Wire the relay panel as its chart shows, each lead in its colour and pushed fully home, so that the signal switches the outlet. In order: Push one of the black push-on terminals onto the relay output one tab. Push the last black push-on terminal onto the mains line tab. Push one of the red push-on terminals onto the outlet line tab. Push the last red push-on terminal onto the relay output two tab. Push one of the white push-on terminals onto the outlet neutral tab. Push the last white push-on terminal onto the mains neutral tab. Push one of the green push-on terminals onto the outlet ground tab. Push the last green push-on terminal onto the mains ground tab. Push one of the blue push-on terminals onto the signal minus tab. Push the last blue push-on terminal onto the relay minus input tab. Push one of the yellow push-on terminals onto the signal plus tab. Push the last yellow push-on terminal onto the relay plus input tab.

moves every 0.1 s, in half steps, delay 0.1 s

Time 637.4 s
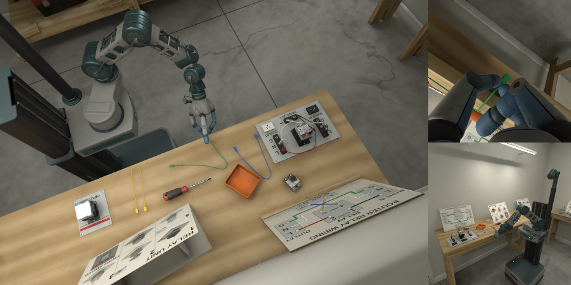C568 R469789381510578438599499515000t500491659i476500598m500510656r374500636e420688434

R498436504
R502430499e466474502
R508426491497500500500
R518428481494500499500
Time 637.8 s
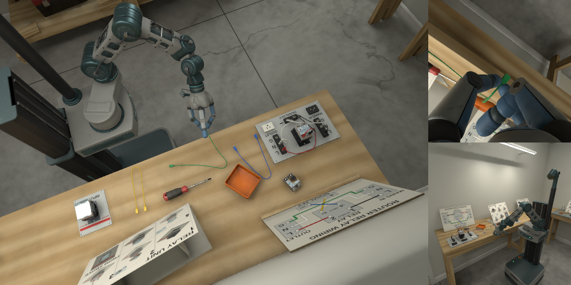C568 R469776382510578438599499515000t500491659i476500598m500510656r374500636e413681435

R534436465492500499500
R542448454488500502500
R549454449487500500500
R544464455489500499500
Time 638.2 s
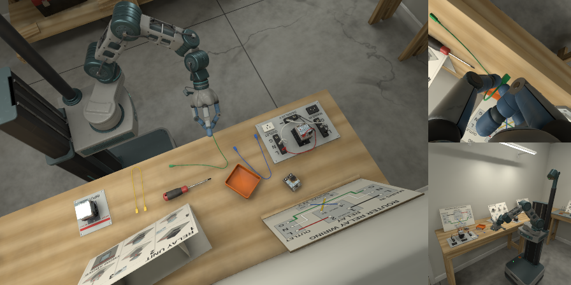C568 R476763374510573433599500516000t500491659i476500598m500510656r374500636e414679434

R531474468490500497500
R518484481
hold
hold
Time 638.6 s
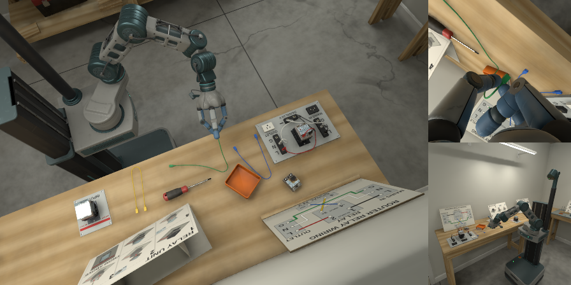C568 R482758368511570429599500515000t500491659i476500598m500510656r374500636e419680431

hold
B501500500
B509500500
R500500500498500501500 B523500500
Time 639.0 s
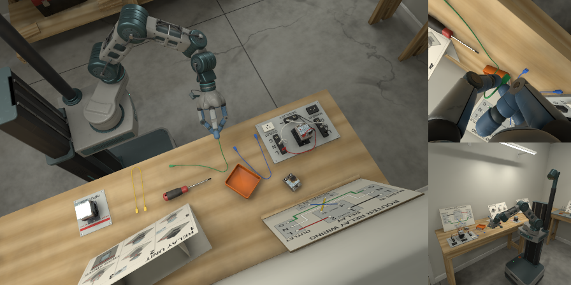C568 R482758368511570429599499516000t500491659i476500598m500510656r374500636e419680431

B537500500
B548500500
R502500499500500500500 B554500500
B553500500
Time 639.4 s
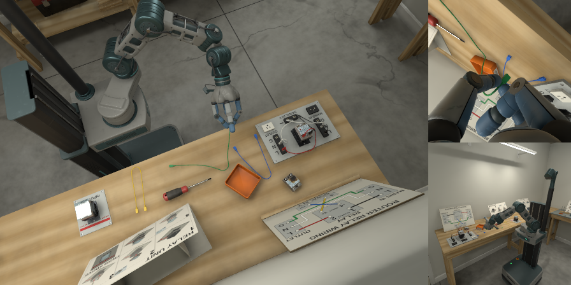C568 R499758375511569429599500516000t500491659i476500598m500510656r374500636e433680437

B548500500
R497500500 B538500500
B524500500
hold
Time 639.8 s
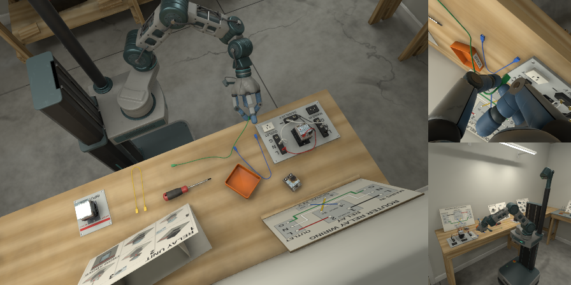C568 R517758382511569429599500516000t500491659i476500598m500510656r374500636e453680445

hold
hold
hold
hold
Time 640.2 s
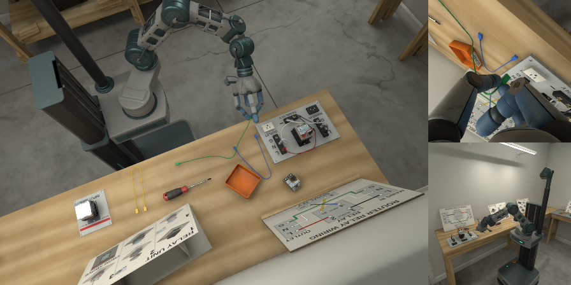C568 R517758382511569429599500516000t500491659i476500598m500510656r374500636e455680446

hold
hold
R511500494498498501500
R522502485497496502500
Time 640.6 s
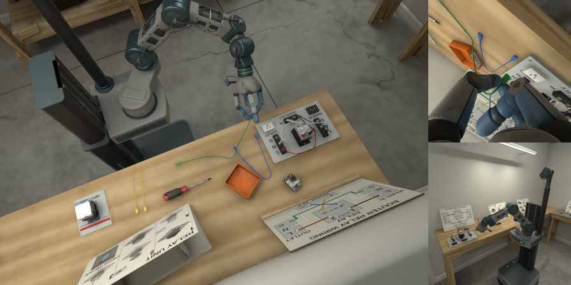C568 R517758382511569429599500516000t500491659i476500598m500510656r374500636e455680446

R540504473494492505500
R553504463491488505500
R562504459489486506500
R563504457489486506500
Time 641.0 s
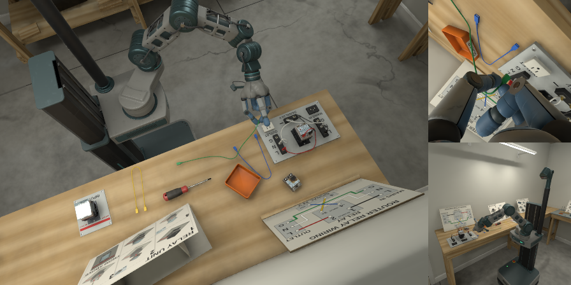C568 R526758376514566426597505522000t500491659i476500598m500510656r374500636e461683443

R562506459491488505500
R555512464491490505500
R544520472
R535528483497496502500
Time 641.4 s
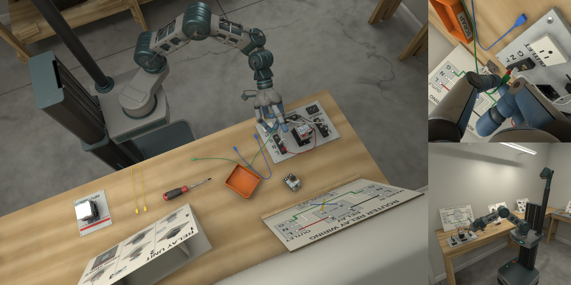C568 R539760368516562423595511529000t500491659i476500598m500510656r374500636e472688439

R524528489
R518528493
R512520498
R504514499
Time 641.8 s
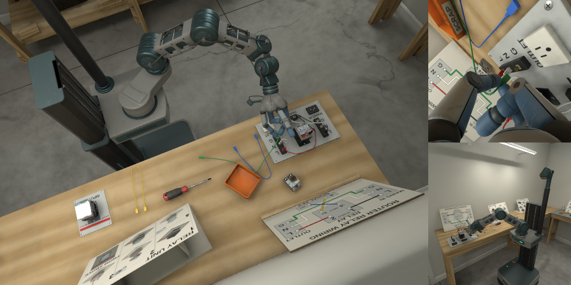C568 R544766366517561423595512530000t500491659i476500598m500510656r374500636e478694437

R502506499
hold
hold
hold
R498502504502498499500
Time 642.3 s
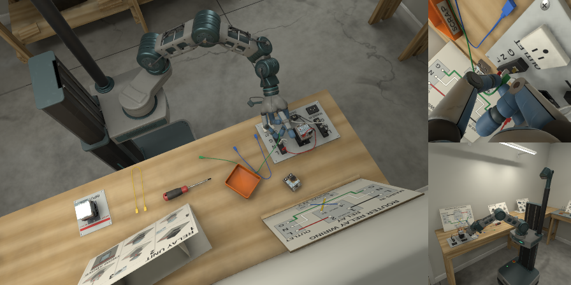C568 R544767366517561423595511530000t500491659i476500598m500510656r374500636e479695436

R498506507504498499500
R498506504503500500500
R501506502
hold
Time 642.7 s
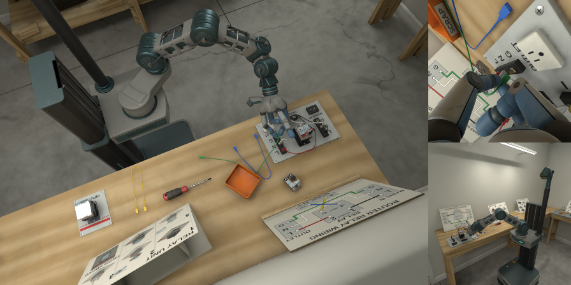C568 R544768367518562424595511531000t500491659i476500598m500510656r374500636e478694436

hold
hold
R499500498
R498502497
R499504498
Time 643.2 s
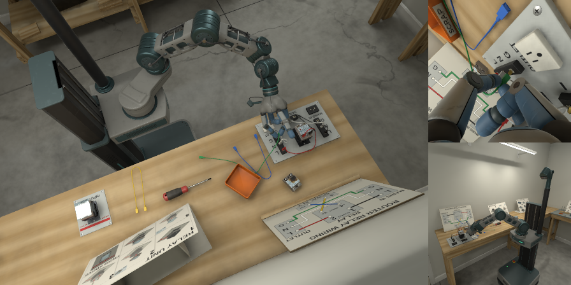C568 R544769367518562424595511531000t500491659i476500598m500510656r374500636e478695436

R500506500
R500506500
R500506500
R500508500t500499498
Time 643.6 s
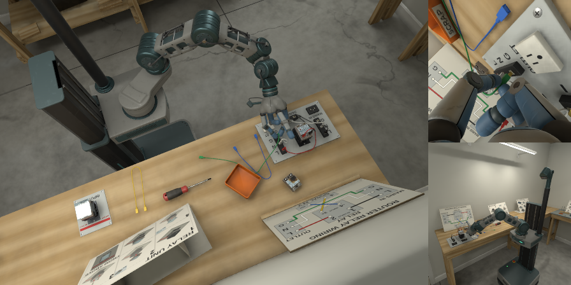C568 R544769366518562424595511531000t500491659i476500598m500510656r374500636e479695436

R500510500t500499497
Rt500499497
Rt500504496
R497508500t500508496
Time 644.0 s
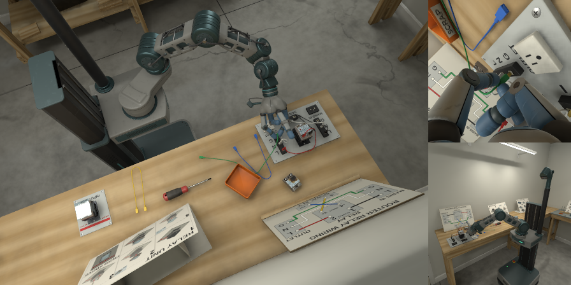C568 R544770366518562424595510531002t500486657i476500598m500507654r374500636e479695436

Rt500512496
hold
hold
Rt500504500
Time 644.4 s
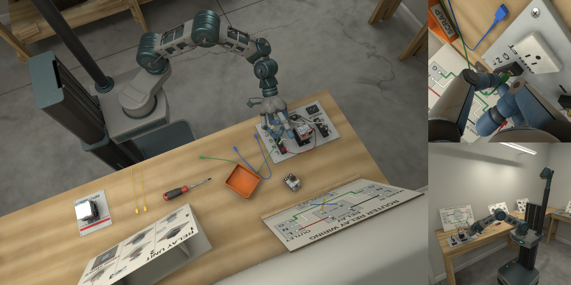C568 R544770366518562424595510531000t500489657i476500598m500508654r374500636e479695436

Rt500504500
Rt500506500
Rt500508498
Rt500510495
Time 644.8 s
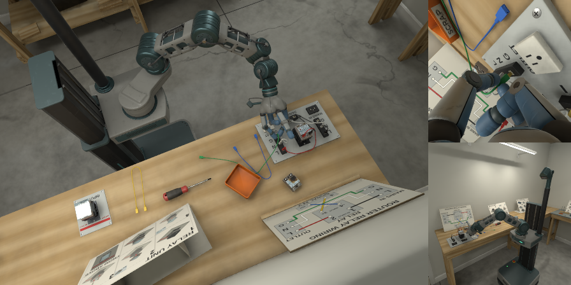C568 R544770366518562424595510531001t500488660i476500598m500508654r374500636e479695436

Rt500510492
hold
R498504501
R498500501
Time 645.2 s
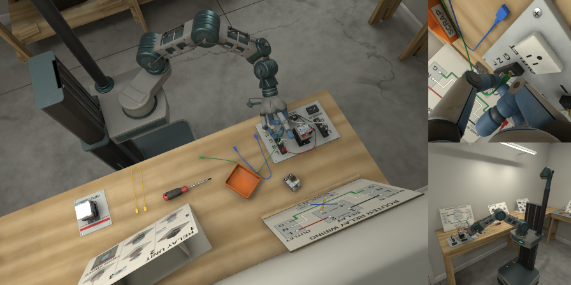C568 R544770366518562424595510531000t500490658i476500598m500509655r374500636e479695436

R500496500
R500492500e497506502
Re497504502
hold
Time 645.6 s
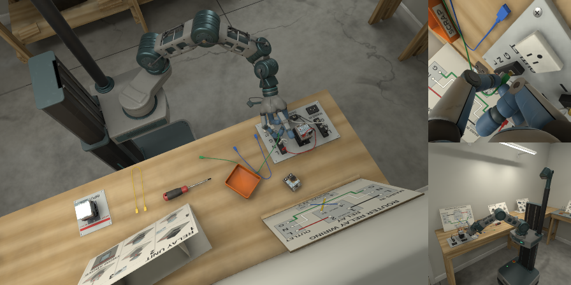C568 R544769366518562424595511531001t500490657i476500598m500510655r374500636e478695436

hold
hold
hold
R499502498499490496500
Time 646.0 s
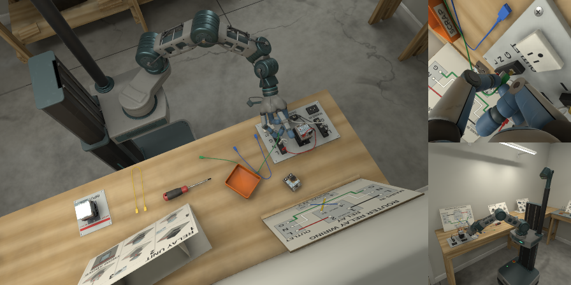C568 R544769367517562424595511531001t500490657i476500598m500510655r374500636e478695436

R499504498499484493500
R497502500501488494500
hold
hold
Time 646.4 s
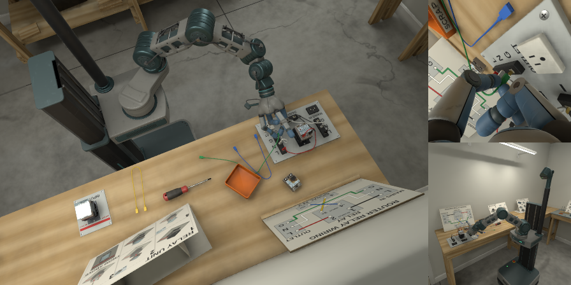C568 R544769366525562426592508538001t500490657i476500598m500510655r374500636e474693436

hold
hold
R501500502
hold
R501502502
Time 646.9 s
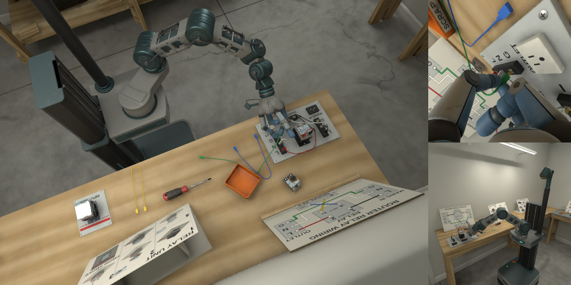C568 R544769367526562426592508538001t500490657i476500598m500510655r374500636e474693436

R500504500
R500506500
R500506500
R500508500
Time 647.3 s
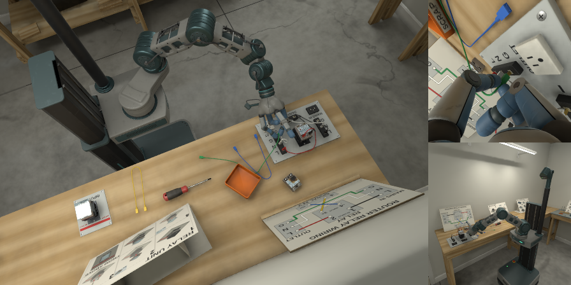C568 R544770367526562426592507538001t500490657i476500598m500510655r374500636e474693436

R500508500
hold
hold
R498508501497498500500
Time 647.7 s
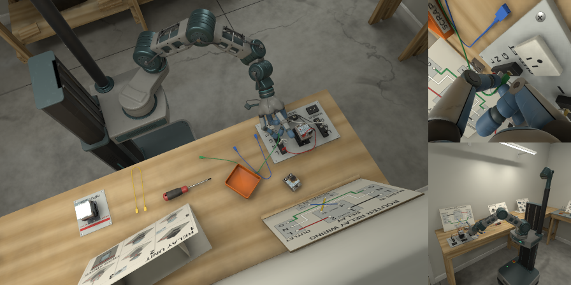C568 R544770367526561425592507538001t500490657i476500598m500510655r374500636e475693436

R500510503494498499500
R500512503
R501516502
R502520499
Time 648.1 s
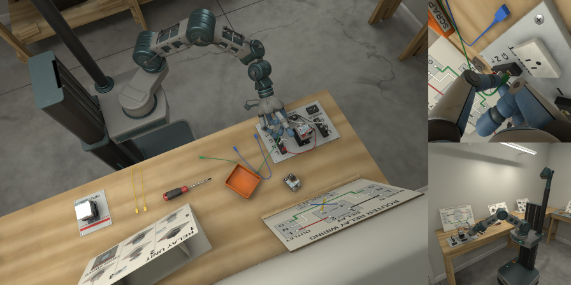C568 R544770367527559424592508538001t500490657i476500598m500510655r374500636e475694437

R500520500t500501501
R501520502
Rt500503501
Rt500507499
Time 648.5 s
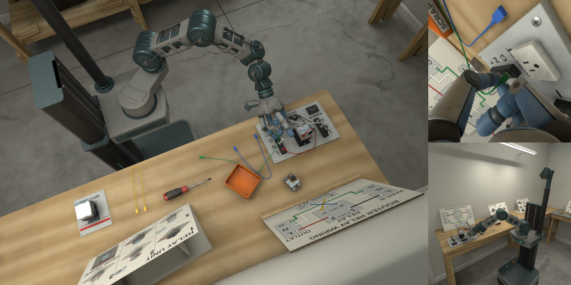C568 R544772367527559424592508538001t500487659i476500598m500507654r374500636e475695437

R500514500t500510496
Rt500513493
R501516502498500504500
R502518503493500511500
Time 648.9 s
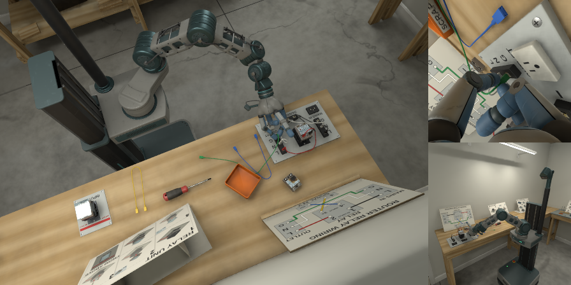C568 R544771367527558423592508538000t500489659i476500598m500508654r374500636e475695437

R504520505491500515500
R502520503
R501522502
R501524502t500502498
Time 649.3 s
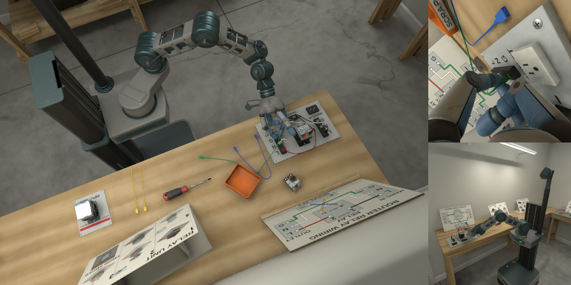C568 R544772367523555420592515537000t500489659i476500598m500508654r374500636e478698438

Rt500503496
R501524502t500506494
R498516501t500511492
R496502501t500516491
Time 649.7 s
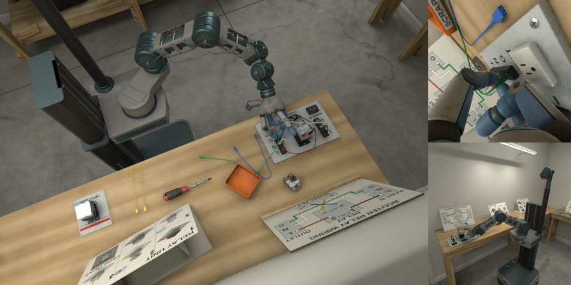C568 R545773367523555420592515537003t500485658i476500598m500507653r374500636e479699438

R497498500t500518492
R498500501
hold
hold
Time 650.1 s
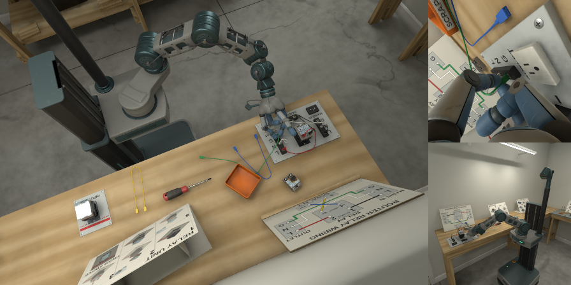C568 R544772367523556421592516537000t500489657i476500598m500509655r374500636e478698438

R501498502
R500496503
R500496500
hold
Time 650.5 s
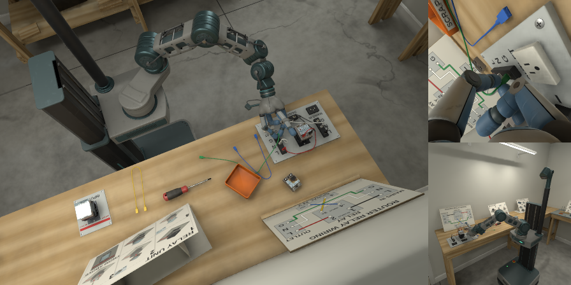C568 R544772367523557421591516537000t500490657i476500598m500510655r374500636e478697438

R501498502
R501500502
hold
hold
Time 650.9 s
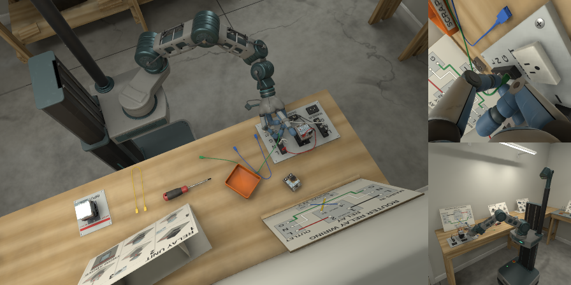C568 R544772367523557421591516537000t500491657i476500598m500510655r374500636e478697438

Rt500490499m500506500
Rt500491499
Rt500491499m500506500
R497502500t500492501m500507500
Rt500498501m500505501
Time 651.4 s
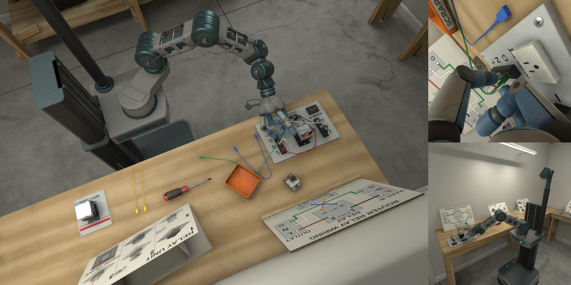C568 R544772367523557421591516537013t500482656i476500598m500515655r374500636e478697438

Rt500501501m500502502
Rt500503501
hold
hold
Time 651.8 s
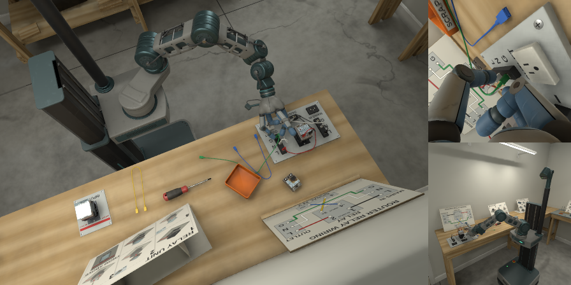C568 R544772367523557421591516537019t500481657i476500598m500518657r374500636e478697438

R500498503t500492498i514500532m500511498r502500502
R499496506t500487485i581500565m500515476
R497488512t500486471i647500535m500514471
R495480519
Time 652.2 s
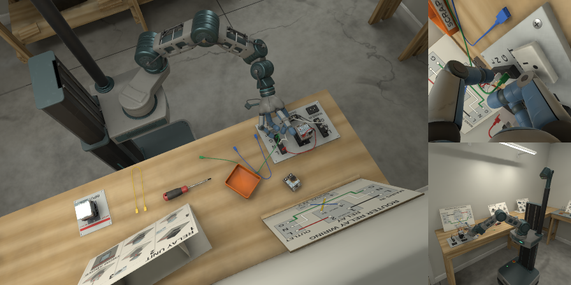C568 R544771368523557421591516537035t500473649i507500647m500527647r375500637e478697438

R491474530t500500484m500499487
R487484541t500508495m500492496
R485462555t500511498m500490498
R482438568t500512499m500488499e461466534
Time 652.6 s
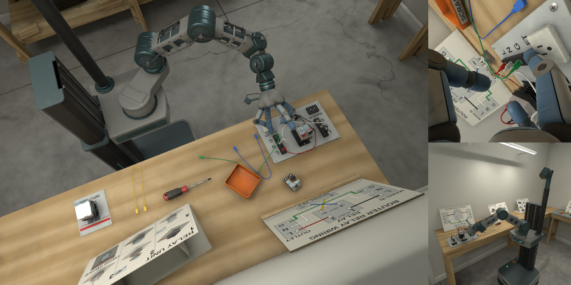C568 R543761369523554419592515536035t500473628i567500666m500527628r376500638e475693440

R481430556509498498500t500503498i550500475m500495497r502500502e452458526
R478428520509504485500t500506495i517500488m500489492r505500505e442454510
R461440496516508469500t500509492i499500501m500485487r507500506e425448496
R446460484521512455500t500501501i504500496m500499501r499500499
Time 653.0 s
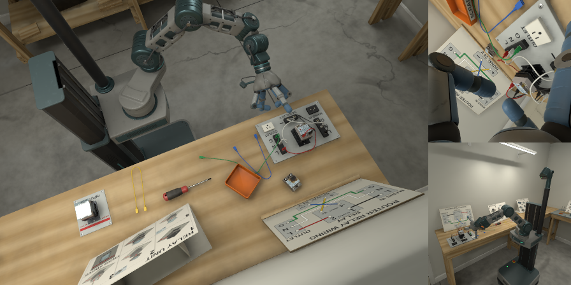C568 R539747380527557422593507537016t500482624i619500643m500516623r378500640e465684446

R436478474529518449500t500502500i501500499m500498501r501500501
R431488471534522450500t500497505i506500495m500507508r495500496
R429494469538528457500m500504505
R428496470542532466500
